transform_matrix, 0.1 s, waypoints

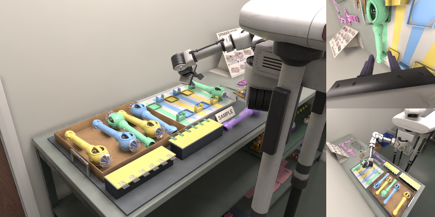R 755 -270 123, 21 -74 -64, -18 62 -76, 38. Base. Camera -133 776 663, 65 -60 -46, -68 -73 0
matrix: -0.960 -0.184 0.210 0.755 -0.279 0.617 -0.735 -0.270 0.006 -0.765 -0.644 0.123; gripper: 0.038
base: 0.000 0.000 0.000

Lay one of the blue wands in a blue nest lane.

matrix: -0.738 -0.574 0.355 0.753 -0.675 0.638 -0.372 -0.182 -0.013 -0.513 -0.858 0.120
base: 0.000 0.000 0.001
